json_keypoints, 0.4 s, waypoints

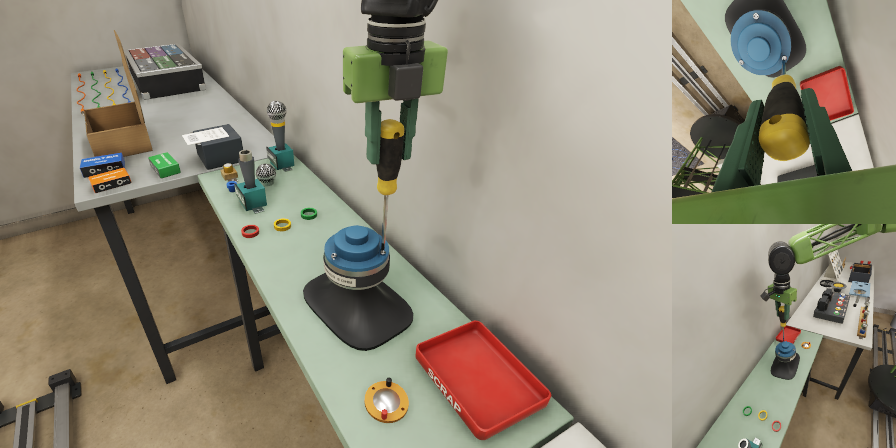R 994 -148 284, 0 0 -100, 63 -78 0, 32. Base. Camera 504 -286 530, 75 33 -57, 39 -92 -2
{"arm": {"points": [993.9, -148.1, 404.3, 977.1, -127.2, 284.4, 1010.0, -168.0, 284.2]}, "base": [0.0, 0.0, 0.000]}

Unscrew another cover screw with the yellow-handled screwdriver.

{"arm": {"points": [994.3, -147.7, 395.5, 989.4, -138.6, 275.5, 997.8, -156.8, 275.5]}}
